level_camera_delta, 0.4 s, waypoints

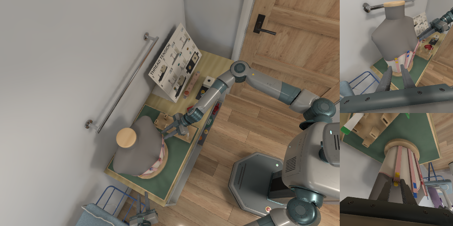R -195 1285 388, -76 61 -25, 28 -4 -96, 30. L -298 1204 31, -23 60 77, 95 -4 31, 30. Base. Camera 1571, -12 92 38, 99 13 0

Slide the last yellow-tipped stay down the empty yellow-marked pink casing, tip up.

R538468513500500500500 L500500500 B500500500
